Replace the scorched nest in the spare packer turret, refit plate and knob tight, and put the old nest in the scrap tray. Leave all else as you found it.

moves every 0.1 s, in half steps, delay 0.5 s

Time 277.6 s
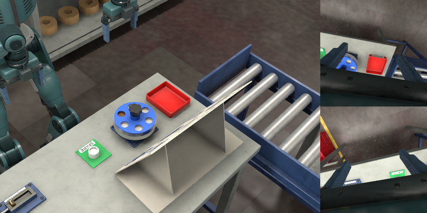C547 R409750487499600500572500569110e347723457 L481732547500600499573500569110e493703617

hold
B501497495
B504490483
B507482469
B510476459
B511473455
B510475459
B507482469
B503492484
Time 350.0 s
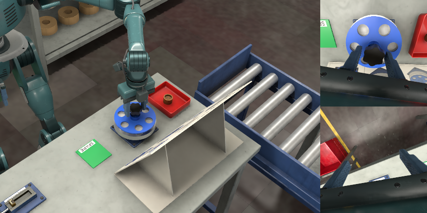C547 R385750467499600500583500555110e318723448 L497765487500600499585501553052e487714562

L500500500500394500500
L500500500500394500500
L500500500500394500500
L500500500500394500500
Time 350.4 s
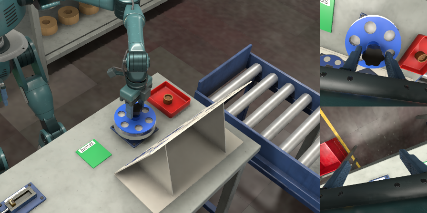C547 R385750467499600500583500555110e318723448 L497766487500600500550500587052e487714562

L500500500499394498500
L500500500499394498500
L500500500500392500500e501492502
L500500500500394500500
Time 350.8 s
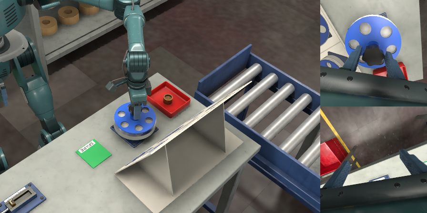C547 R385750467499600500583500555110e318723448 L497766487500600500471500596052e486715562

L500498500500394500500
L498500501500394500500
L500502500500394500500
L500502500500394500500
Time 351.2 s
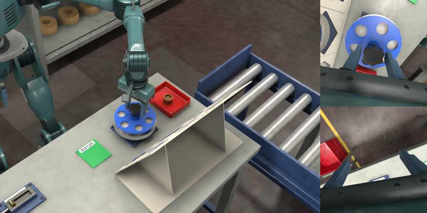C547 R385750467499600500583500555110e318723448 L497766487500600500411500546052e487715562

L500500500500394500500
L500498500500394500500
L500500500500394500500
L500500500500394500500
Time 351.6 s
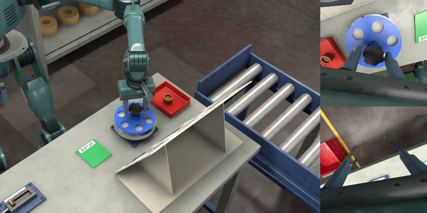C547 R385750467499600500583500555110e318723448 L497766487500600500406499467052e487714562

L500500500500392500500
L500500500500394500500
L500500500500394500500
L500500500500394500500
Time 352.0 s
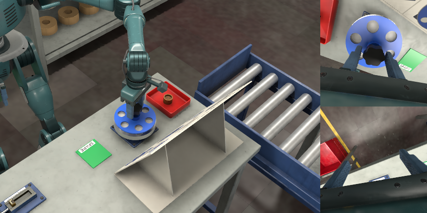C547 R385750467499600500583500555110e318723448 L497766487499600499458499409052e487715562

L500500500500396500500
L500500500501430502500
L500500500501472502500
hold
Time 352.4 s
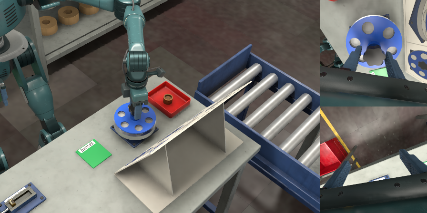C547 R385750467499600500583500555110e318723448 L497766487499600499537499407052e487715562

L500500500500500500474
hold
hold
hold
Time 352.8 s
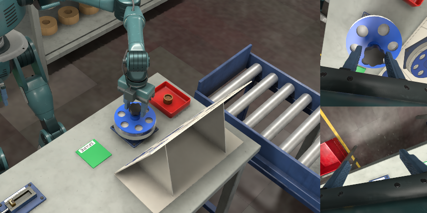C547 R385750467499600500583500555110e318723448 L497766487499600499587500452052e487716562

L500500500500504500500
L500500500500538500500
L500500500500578500500e500494500
L500500500500600500500
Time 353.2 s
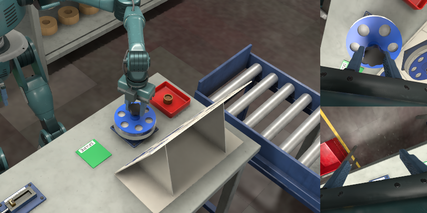C547 R385750467499600500583500555110e318723449 L497766487499600499589500454039e487716562

L500500500500606500500
L498500501500606500500
L498500501500606500500
L498500501500608500500
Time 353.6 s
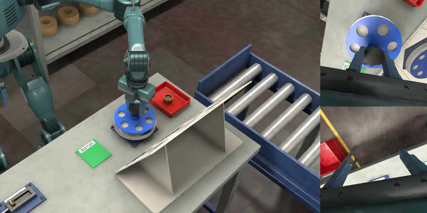C547 R385750467499600500583500555110e318723449 L497766487499600499583500444038e487716562

L498500501500606500500
L498500501500606500500
L498500501500606500500
L498500501500606500500
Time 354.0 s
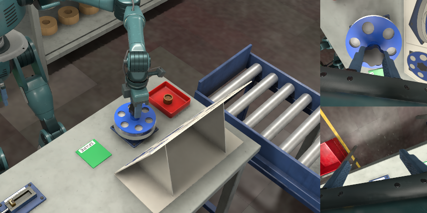C547 R385750467499600500583500555110e318723448 L497766487499600499520499402038e486715562

L499500503498608501500
L499500503498608501500
L499500503500606500500
L501500502500606500500
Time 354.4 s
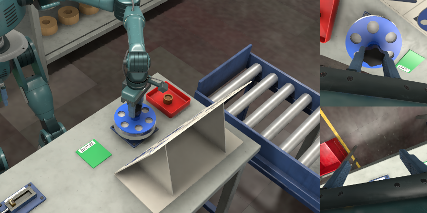C547 R385750467499600500583500555110e318723448 L497766487499600500443499418038e486715562

L501500502501606502500
L501500502501606502500
L501500502501606502500
L501500502501606502500e501492502
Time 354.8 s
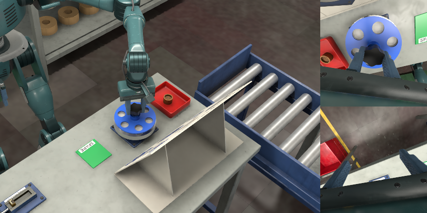C547 R385750467499600501583500555110e318723448 L497766487500600500401500485038e486715562

L501500502501608502500
L501500502501606502500
L501500502501606502500
L501500502501606502500
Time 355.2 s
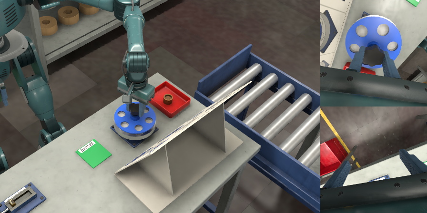C547 R385750467499600500583500555110e318723448 L497766487500600500420500560038e486715562

L501500502501608502500
L500500500500606500500
L500500500500602500500
L500500500502570499500
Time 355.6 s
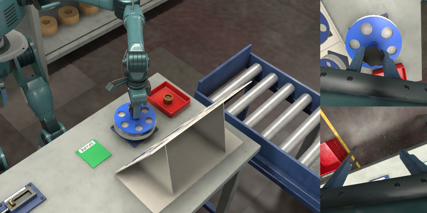C547 R385750467499600500583500555110e318723448 L497766487500600499488501599038e487714562

L500500500502530499500
hold
hold
L500500500502500499514
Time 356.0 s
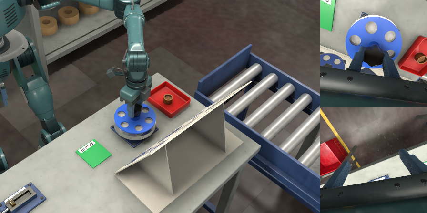C547 R385750467499600500583500555110e318723448 L497766487500600499564501577038e487714562

hold
hold
hold
L500500500500496500500
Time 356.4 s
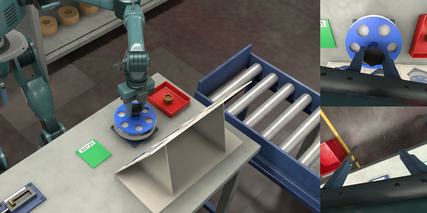C547 R385750467499600500583500555110e318723448 L497766487500600499585501553038e487714562

L500500500500464500500
L500500500500422500500
L500500500500398500500
L500500500500392500500
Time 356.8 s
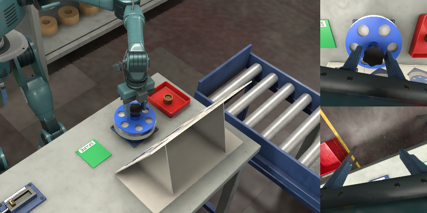C547 R385750467499600500583500555110e318723448 L497766487500600499585500553052e487714562

L500500500500394500500
L500498500500394500500e500496500
L500498500500394500500
L500500500500394500500
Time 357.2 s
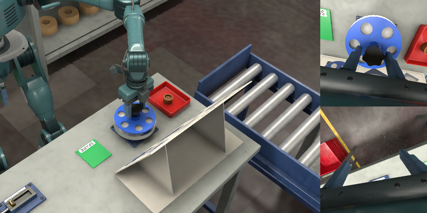C547 R385750467499600500583500555110e318723448 L497766487500600499566500575052e487715562

L500502500500394500500
L500500500499394498500
L500500500499394498500
L500500500500394500500
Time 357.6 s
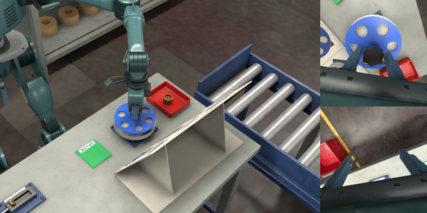C547 R385750467499600500583500555110e318723448 L497766487500600500491500600052e486715562

L500500500500392500500
L500500500500394500500e501492502
L500500500500394500500
L500498500500394500500
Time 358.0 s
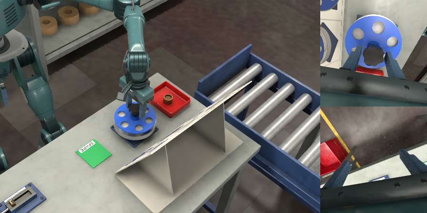C547 R385750467499600500583500555110e318723449 L497766487500600500422500563052e486715562

L500500500500394500500
L500502500500394500500
L500500500500394500500
L500500500500394500500
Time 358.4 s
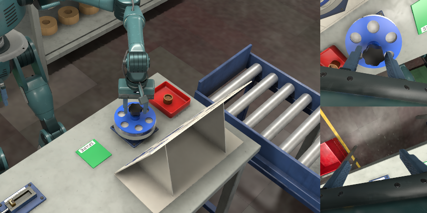C547 R385750467499600500583500555110e318723448 L497766487500600500401500487052e486715562

L500500500500394500500
L500500500500392500500
L500500500500394500500
L500500500500394500500
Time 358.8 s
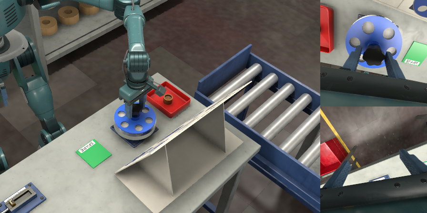C547 R385750467499600500583500555110e318723448 L497766487499600499440499420052e487715562

L500500500500392500500
L500500500500398500500
L500500500500430500500
L500500500501472502500
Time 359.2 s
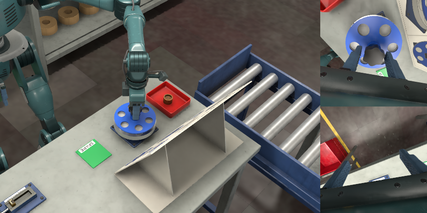C547 R385750467499600500583500555110e318723448 L497766487499600499517499401052e487715562

L500500500501494502500
L500500500500500500474
hold
hold
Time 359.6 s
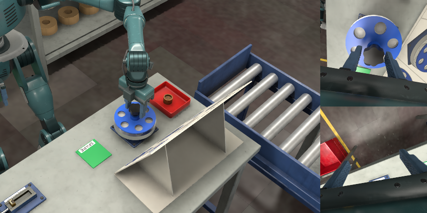C547 R385750467499600500583500555110e318723448 L497766487500600499582499443052e487716562

hold
L500500500500502500500
L500500500500536500500
L500500500500580500500
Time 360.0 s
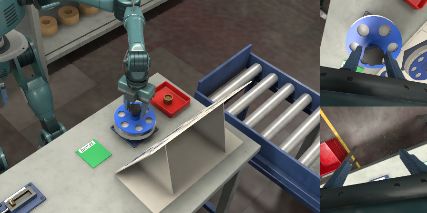C547 R385750467499600500583500555110e318723448 L497766487499600499589500454046e487716562

L500500500500602500500
L500500500500606500500
L500500500500606500500
L500500500500606500500e500492500
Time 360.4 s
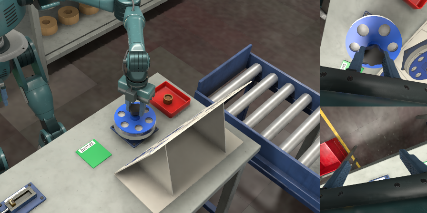C547 R385750467499600500583500555110e318723448 L497766487499600499588500453038e487716562

L500500500500606500500
L500500500500606500500
L500500500500606500500
L500500500500606500500
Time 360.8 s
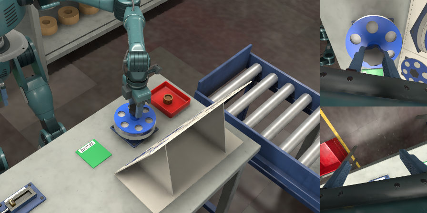C547 R385750467499600500583500555110e318723448 L497766487499600499538499408038e486716562

L500500500500606500500
L500500500500608500500
L501500502500606500500
L501500502498606501500
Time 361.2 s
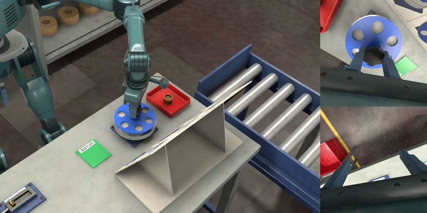C547 R385750467499600500583500555110e318723448 L497766487499600500461499408038e486715562

L501500502500608500500
L500500500500608500500
L500500500500608500500
L500500500500606500500
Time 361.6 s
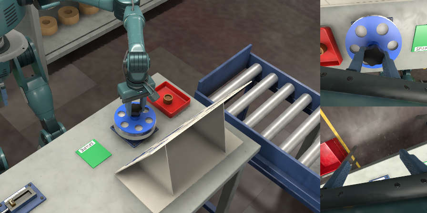C547 R385750467499600500583500555110e318723448 L497766487499600500406499465038e486715562

L501500502501606502500
L501500502501606502500
L501500502501606502500
L500500500501606502500
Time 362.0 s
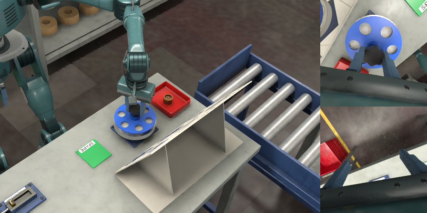C547 R385750467499600500583500555110e318723448 L497766487500600500410500544038e486715562

L500500500501606502500
L500500500501606502500
L501500502501606502500
L500500500501604502500
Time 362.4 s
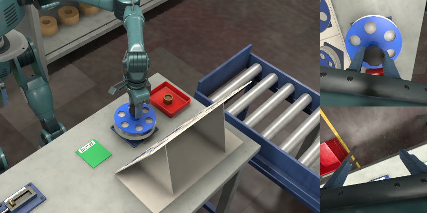C547 R385750467499600500583500555110e318723448 L497766487500600500469501595038e486715562

L500500500500570500500
L500500500500528500500
Le501490497
hold
